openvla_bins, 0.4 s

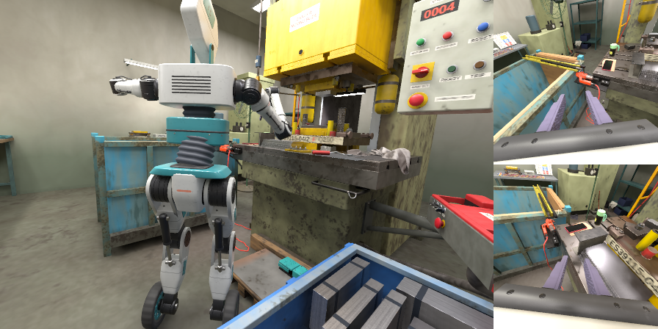R 127 -337 1512, -15 45 88, 99 2 16, 41. L -391 -416 1508, 22 37 90, 96 8 -27, 50. Base. Camera 890, 4 -99 -16

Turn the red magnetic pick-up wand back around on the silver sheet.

162 145 102 115 100 106 81 128 128 128 128 128 128 100 128 128 128
